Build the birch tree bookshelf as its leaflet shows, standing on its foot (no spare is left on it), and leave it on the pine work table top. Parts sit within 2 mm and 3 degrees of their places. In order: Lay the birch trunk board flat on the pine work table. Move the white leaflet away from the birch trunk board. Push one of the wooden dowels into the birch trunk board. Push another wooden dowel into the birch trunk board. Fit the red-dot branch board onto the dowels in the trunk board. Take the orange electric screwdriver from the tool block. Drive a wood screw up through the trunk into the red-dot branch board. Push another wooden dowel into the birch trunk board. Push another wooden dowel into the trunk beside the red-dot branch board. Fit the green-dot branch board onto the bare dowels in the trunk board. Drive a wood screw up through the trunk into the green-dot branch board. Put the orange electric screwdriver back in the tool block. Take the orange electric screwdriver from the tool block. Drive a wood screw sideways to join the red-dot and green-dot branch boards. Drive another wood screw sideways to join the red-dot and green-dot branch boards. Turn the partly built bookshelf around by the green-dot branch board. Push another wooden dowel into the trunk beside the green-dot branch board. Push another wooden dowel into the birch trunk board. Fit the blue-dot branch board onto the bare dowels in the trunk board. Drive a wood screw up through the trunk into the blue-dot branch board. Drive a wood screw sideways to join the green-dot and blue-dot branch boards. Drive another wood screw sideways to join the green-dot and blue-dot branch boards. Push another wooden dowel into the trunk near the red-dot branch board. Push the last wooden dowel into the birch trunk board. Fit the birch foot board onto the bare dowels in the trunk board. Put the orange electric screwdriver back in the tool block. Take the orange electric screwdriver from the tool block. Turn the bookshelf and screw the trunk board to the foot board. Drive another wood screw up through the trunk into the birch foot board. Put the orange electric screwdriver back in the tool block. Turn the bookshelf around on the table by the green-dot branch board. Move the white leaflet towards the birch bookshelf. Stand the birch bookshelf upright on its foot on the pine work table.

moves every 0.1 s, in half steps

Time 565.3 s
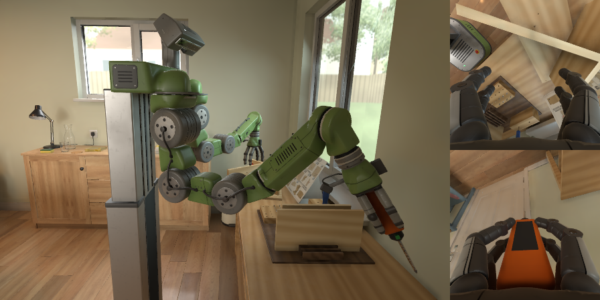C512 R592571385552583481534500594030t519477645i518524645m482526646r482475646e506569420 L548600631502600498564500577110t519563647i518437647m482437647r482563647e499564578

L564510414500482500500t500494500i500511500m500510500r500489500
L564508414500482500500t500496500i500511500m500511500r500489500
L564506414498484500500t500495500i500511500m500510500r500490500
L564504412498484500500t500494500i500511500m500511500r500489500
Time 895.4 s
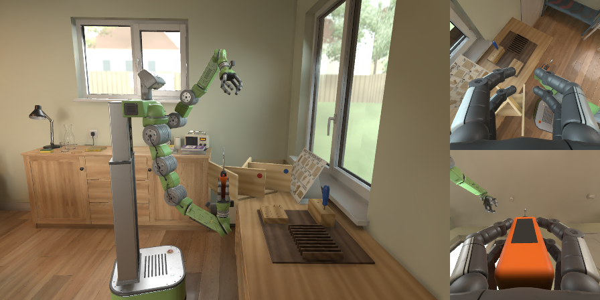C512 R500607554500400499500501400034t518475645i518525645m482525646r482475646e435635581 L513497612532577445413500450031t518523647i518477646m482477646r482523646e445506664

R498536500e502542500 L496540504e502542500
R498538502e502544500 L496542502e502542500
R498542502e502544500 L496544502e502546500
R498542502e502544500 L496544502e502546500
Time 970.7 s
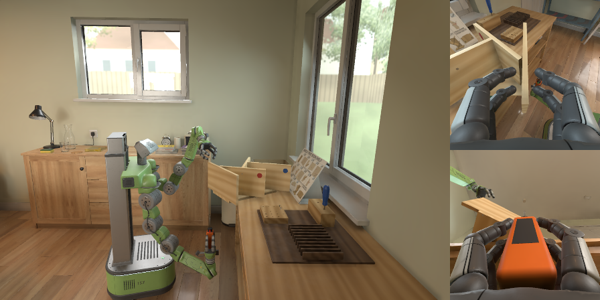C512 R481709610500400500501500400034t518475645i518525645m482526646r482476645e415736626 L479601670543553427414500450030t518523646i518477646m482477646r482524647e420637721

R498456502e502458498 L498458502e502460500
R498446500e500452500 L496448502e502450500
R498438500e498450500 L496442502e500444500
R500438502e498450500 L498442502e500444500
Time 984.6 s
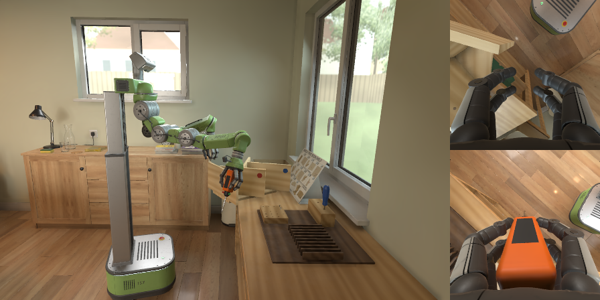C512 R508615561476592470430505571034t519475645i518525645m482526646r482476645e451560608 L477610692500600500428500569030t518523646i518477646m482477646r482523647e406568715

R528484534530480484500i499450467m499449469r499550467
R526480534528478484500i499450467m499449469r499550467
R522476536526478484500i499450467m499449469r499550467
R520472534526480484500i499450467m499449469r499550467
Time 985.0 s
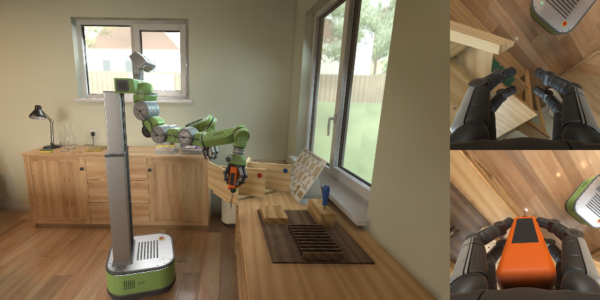C512 R515612569490599487420500560034t519475645i518525645m482526646r482476645e450558607 L477610692500600500428500569030t518523646i518477646m482477646r482523647e406568715

R518472532524482484500i499450467m499449470r499550467
R514478524518486488500i499450467m499449470r499550467
R508486518512490492500i499450467m499449470r499550467
R502490510506494496500i499450467m499449470r499550467
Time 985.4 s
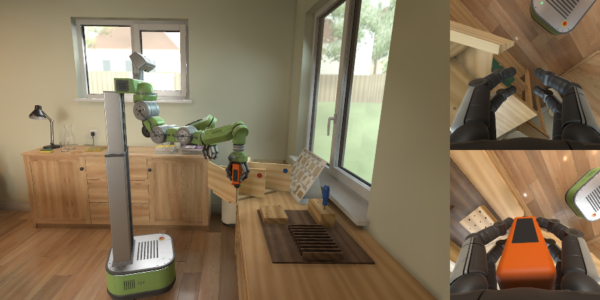C512 R519608574499600500414500551034t519475645i518525645m482526646r482476645e449556606 L477610692500600500428500569030t518523646i518477646m482477646r482523647e406568715

Ri499450467m499449470r499550467
Ri499450467m499449470r499550467
Ri499450467m499449470r499550467
Ri499450467m499449470r499550467e504500498 Le502494500
R498486502i499450467m499449470r499550467e504492498 L496490502e502486500
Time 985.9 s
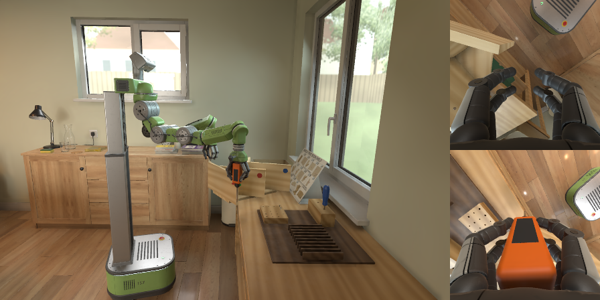C512 R519608575500600501413499550034t519475645i518525645m482526646r482476645e449556606 L477610692500600500428500569030t518523646i518477646m482477646r482523647e405567715

R498470502i499450467m499449470r499550467e504476498 L496476502e504476498
R498454502i499450467m499449470r499550467e504462498 L496460502e504464498
R496448502i499450467m499449470r499550467e504456498 L498452502e504456498
R496450502i499450467m499449470r499550467e504454498 L496452502e504456498
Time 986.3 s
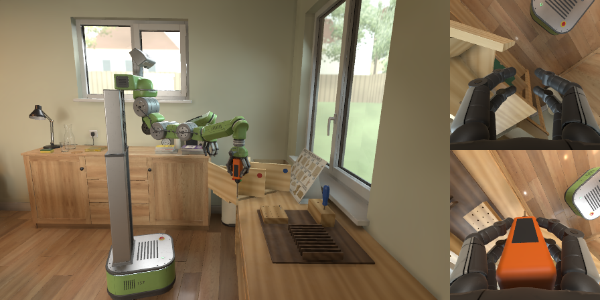C512 R519601575500600500413500550034t519475645i518525645m482526646r482476645e449550606 L477602692500600500428500569030t518523646i518477646m482477646r482523647e405560715

R496454502i499450467m499449470r499550467e504456498 L496456502e504458498
R496454502i499450467m499449470r499550467e504456498 L498458502e504458498
R496454502i499450467m499449470r499550467e504456498 L498458502e504458498
R496460502i499450467m499449470r499550467e502460498 L496464502e504462498
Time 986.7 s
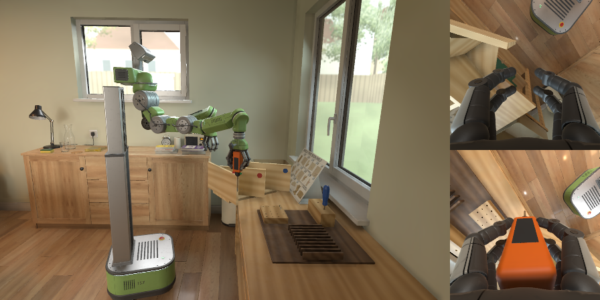C512 R519592575500600500413500550034t519475645i518525645m482526646r482476645e449541606 L477593692500600500428500569030t518523646i518477646m482477646r482523647e406552715

R496474502i499450467m499449470r499550467e502470498 L496476502e502472500
Ri499450467m499449470r499550467 Le502486498
Ri499449467m499449470r499550467
Ri499450467m499449470r499550467
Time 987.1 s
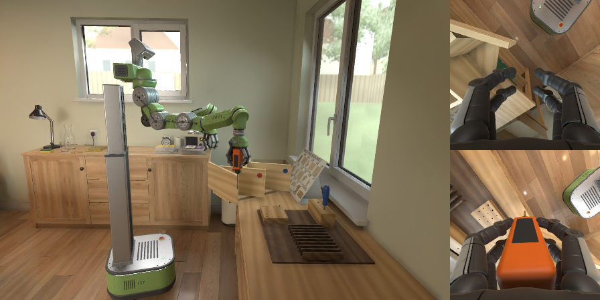C512 R519589575500600501413499550034t519475645i518525645m482526646r482476645e449538606 L477591692500600500428500569030t518523646i518477646m482477646r482523647e405548715

Ri499450467m499449470r499550467
hold
B500499501
B501495503
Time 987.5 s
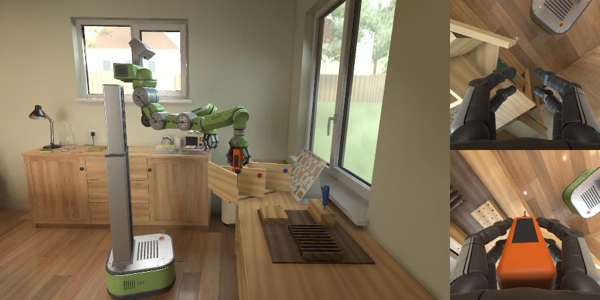C512 R519589575500600500413499550034t519475645i518525645m482526646r482476645e449538606 L477591692500600500428500569030t518523646i518477646m482477646r482523647e405548715

B502488507
B504482511
L500500496 B505476515
B506470518
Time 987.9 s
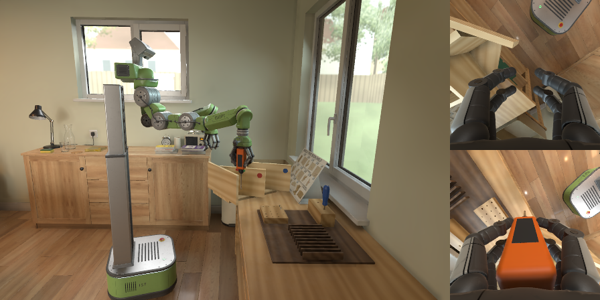C512 R525589574500600500412500547034t519475645i518525645m482526646r482476645e454538602 L479591690500600500426500567030t518523646i518477646m482477646r482523647e407548710

B507464522
B509460525
B510455527
B510451529
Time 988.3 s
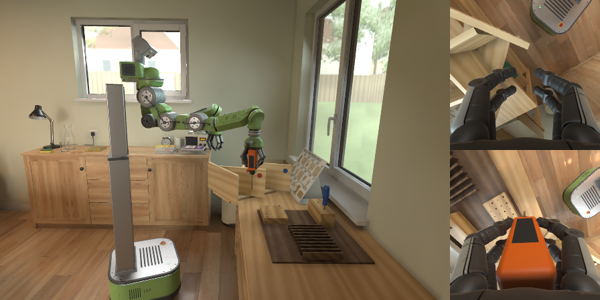C512 R540589571500600500409500541034t519475645i518525645m482526646r482476645e467538594 L486591683500600500421500561030t518523646i518477646m482477646r482523647e413548699

B511448532
B512445534
B513443535
B513441536
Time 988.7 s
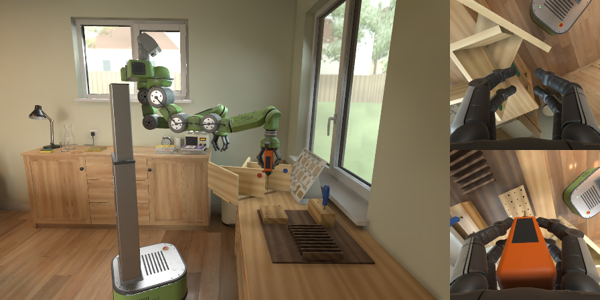C512 R558589569500600500406500533034t519475645i518525645m482526646r482476645e486538585 L494591676500600500416500555030t518523646i518477646m482477646r482523647e421548684

B514440537
B514439538
B514440537
B513441536
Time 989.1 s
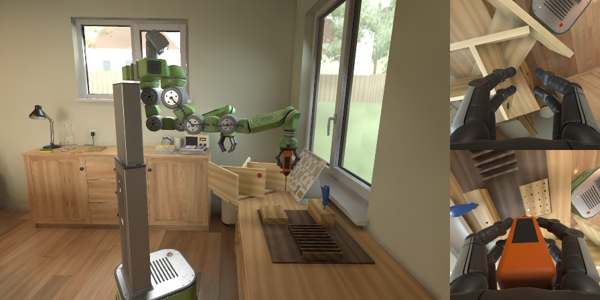C512 R584589569500600500402499521034t519475645i518525645m482526646r482476645e507538577 L508591668500600500410500544030t518523646i518477646m482477646r482523647e433548668

B513443535
B512445534
B511448532
B510451530
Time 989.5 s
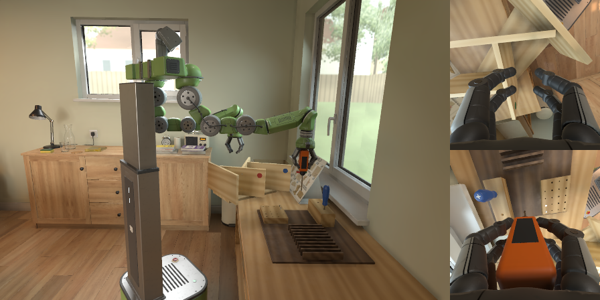C512 R602589571499600500401499512034t519475645i518525645m482526646r482476645e528538572 L518591663500600500407500536030t518523646i518477646m482477646r482523647e444548655

B510455527
B509460524
B508465521
B506471519
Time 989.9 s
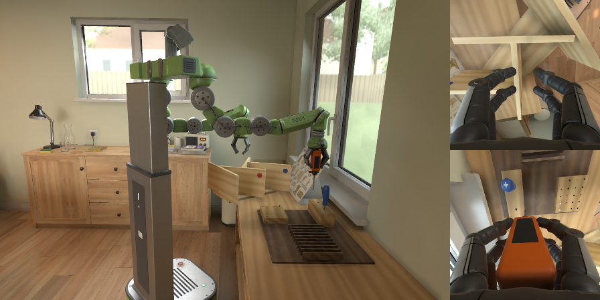C512 R620589574499600500400499504034t519475645i518525645m482526646r482476645e543538570 L528591659500600500404500528030t518523646i518477646m482477646r482523647e454548646

B505476515
B503482511
B502488507
hold
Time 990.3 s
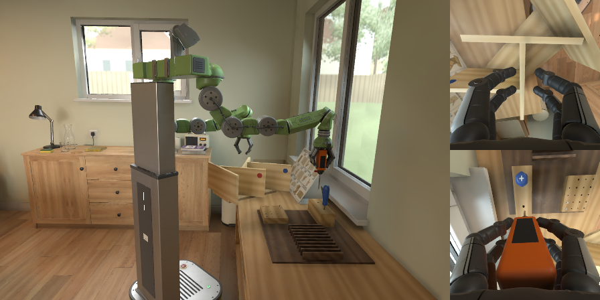C512 R627589576499600500400499500034t519475645i518525645m482526646r482476645e550538569 L532591658500600500403500524030t518523646i518477646m482477646r482523647e458548642

hold
hold
hold
hold
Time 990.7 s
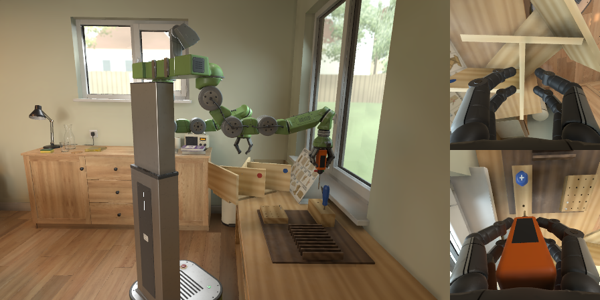C512 R627589577500600500400500500034t519475645i518525645m482526646r482476645e551538569 L532591658500600500403500524030t518523646i518477646m482477646r482523647e459548642

hold
hold
hold
hold
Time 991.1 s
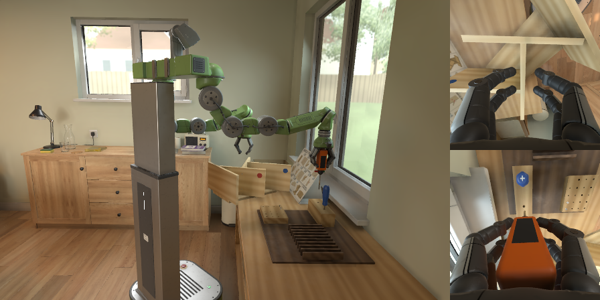C512 R627589576499600500400499500034t519475645i518525645m482526646r482476645e551538569 L533591658500600500403500524030t518523646i518477646m482477646r482523647e459548642

hold
R498508498 L496520498
R502522496 L498544496
R502532496 L500558494
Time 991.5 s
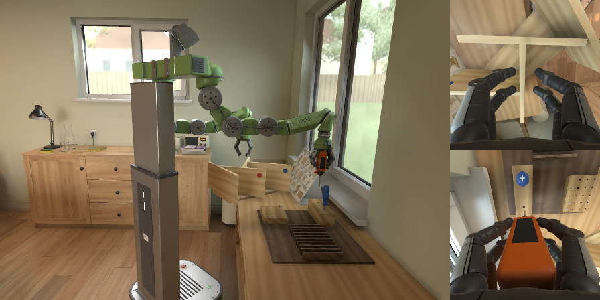C512 R628592576499600500400499500034t519475645i518525645m482526646r482476645e551539569 L532595657500600500403500524030t518523646i518477646m482477646r482523647e459551642

R502532498 L502556494
R498528500 L498544496
R494518500 L496530498
R492508500 L496514500
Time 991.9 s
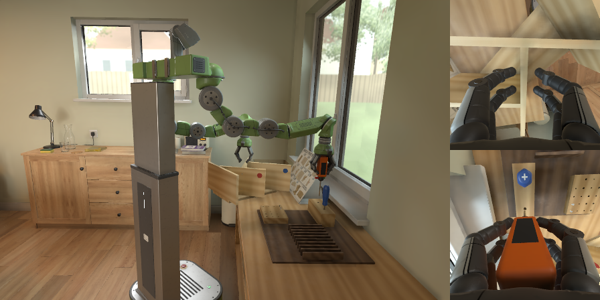C512 R629598576499600500400499500034t519475645i518525645m482526646r482476645e551542568 L533604657500600500403500524030t518523646i518477646m482477646r482523647e458556641

R494500500
hold
hold
R496502500500498500500
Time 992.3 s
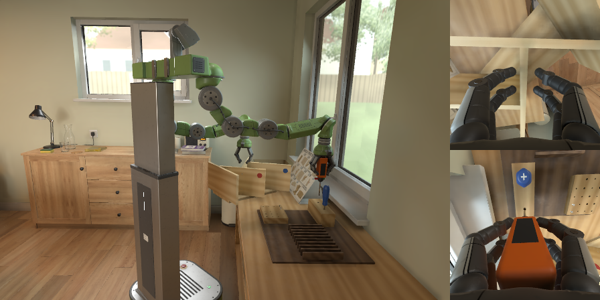C512 R628599576500600500400500500034t519475645i518525645m482526646r482476645e551542568 L533606657500600500403500524030t518523646i518477646m482477646r482523647e458556641

R496508502
R496514502
R496516502
R496518502
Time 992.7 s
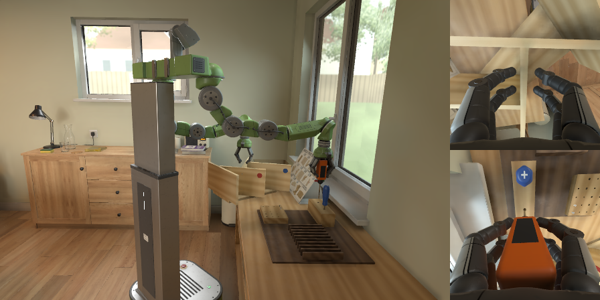C512 R628602576499600500400499499034t519475645i518525645m482526646r482476645e551543569 L533606657500600500403500524030t518523646i518477646m482477646r482523647e458556641

R496516502
R496514500
R496510500
R496508500
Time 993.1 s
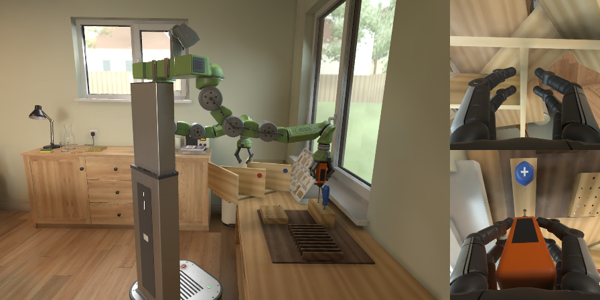C512 R628607577499600500400499499034t519475645i518525645m482526646r482476645e551545569 L533606657500600500403500524030t518523646i518477646m482477646r482523647e458556641

R496506500
R496506500
R496506500
R496504500
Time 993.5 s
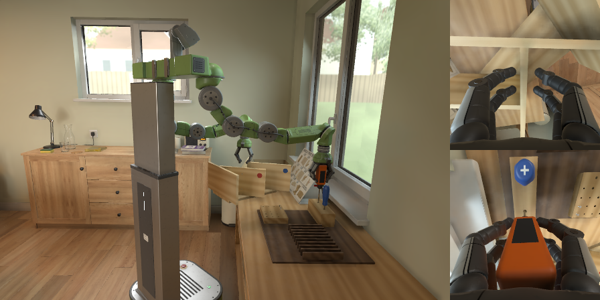C512 R628609577499600500400499499034t519475645i518525645m482526646r482476645e551546569 L533606657500600500403500524030t518523646i518477646m482477646r482523647e458556641

R496500500
hold
hold
R496504500
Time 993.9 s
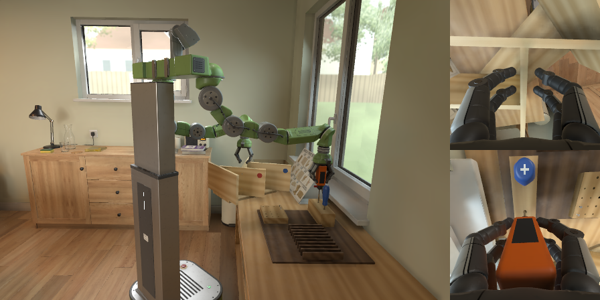C512 R628610577499600500400499499034t519475645i518525645m482526646r482476645e551546569 L533606657500600500403500524030t518523646i518477646m482477646r482523647e458556641

R496514500
R496522500
R496526500
R496530500
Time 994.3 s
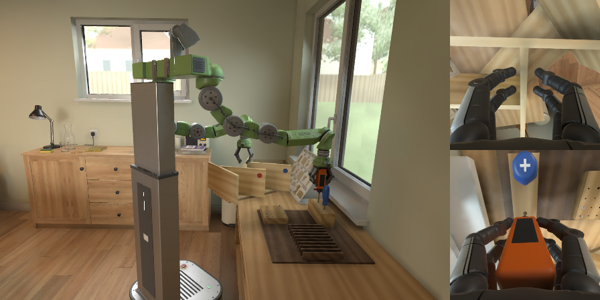C512 R628615577499600500400499499034t519475645i518525645m482526646r482476645e552547569 L533606657500600500403500524030t518523646i518477646m482477646r482523647e458556641

R496528500
R496524500
R496518500
R496512500
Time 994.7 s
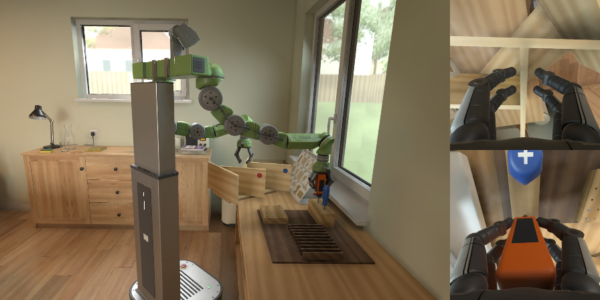C512 R628622577499600500400499499034t519475645i518525645m482526646r482476645e552548569 L533606657500600500403500524030t518523646i518477646m482477646r482523647e458556641

R496506500
R496502500
R496500500t500528489i499459478m499459481r499541478
R496500500t500510497i500484495m500485496r500516495
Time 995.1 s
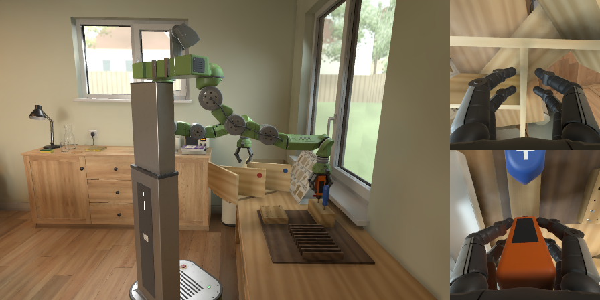C512 R628623577499600500400499499035t519475645i518526645m482526646r482476645e552549569 L533606657500600500403500524030t518523646i518477646m482477646r482523647e458556641

Rt500499500i500500501m500500501r500500501
Rt500499500i500501500m500501500r500499500
Rt500498500i500501500m500501500r500499500
Rt500498500i500501500m500501500r500499500
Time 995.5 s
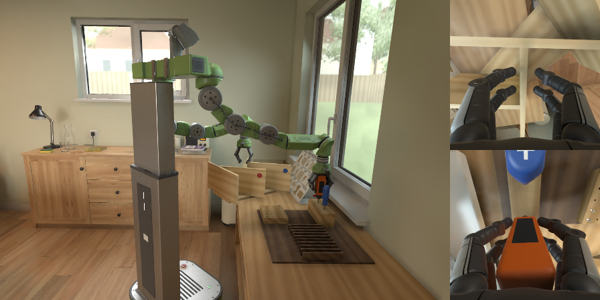C512 R628623577499600500400499499040t519472646i518528646m482529646r482473646e552548569 L533606657500600500403500524030t518523646i518477646m482477646r482523647e458556641

Rt500494500i500505500m500505500r500494500
Rt499488501i500511501m500511500r500487500
Rt499489501i500510501
Rt499494501m500507500r500492501
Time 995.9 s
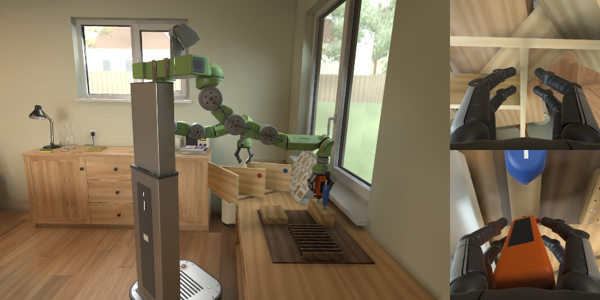C512 R628624577499600500400499499058t519462646i518536646m482537647r482464646e552549569 L533606657500600500403500524030t518523646i518477646m482477646r482523647e458556641

Rt500499500m500502500
hold
R496494500
R496480500
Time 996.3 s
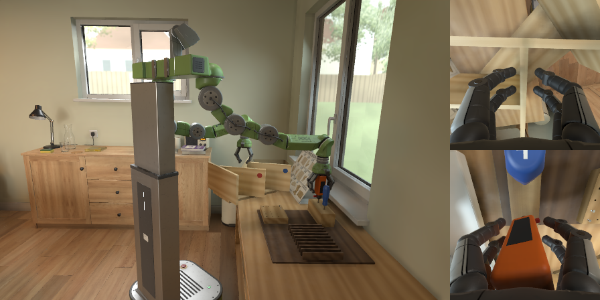C512 R628623577499600500400499499062t518461646i518539647m482539647r482461647e552549569 L533606657500600500403500524030t518523646i518477646m482477646r482523647e458556641

R496464500
R496450500
R494442500
R496434500
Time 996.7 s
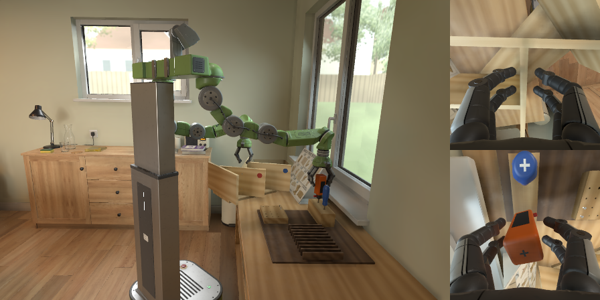C512 R628613577500600500400500499062t519461646i518539647m482539647r482461647e551547569 L533606657500600500403500524030t518523646i518477646m482477646r482523647e458556641

R496434500
R496438500
R496446500
R496460500
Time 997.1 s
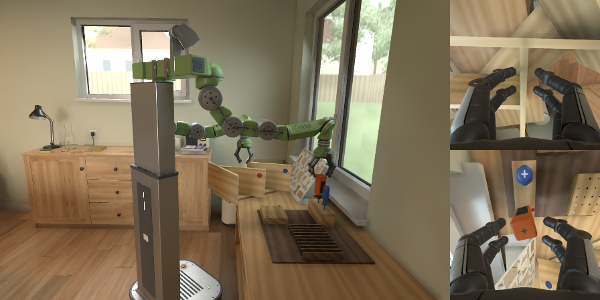C512 R628602577500600500400500499062t519461646i518539647m482539647r482461647e551543569 L533606657500600500403500524030t518523646i518477646m482477646r482523647e458556641

R496472500
R496486500
hold
hold
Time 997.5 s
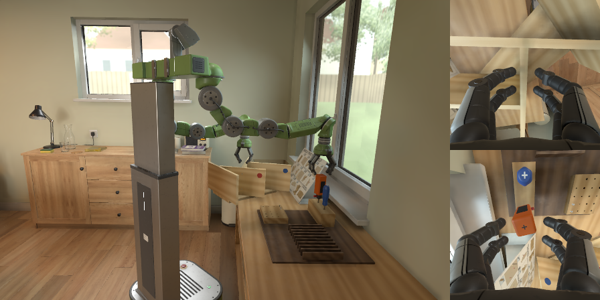C512 R628599577499600500400499499062t519461646i518539647m482539647r482461647e551541569 L533606657500600500403500524030t518523646i518477646m482477646r482523647e458556641

L498510500
L498520502
L498528504
L498530504
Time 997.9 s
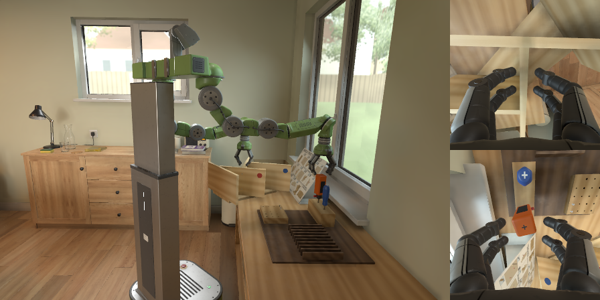C512 R628599577499600500400499499062t519461646i518539647m482539647r482461647e551541569 L533610657500600500403500524030t518523646i518477646m482477646r482523647e458558642

L498528502
L498524500
L498518500
L498510500
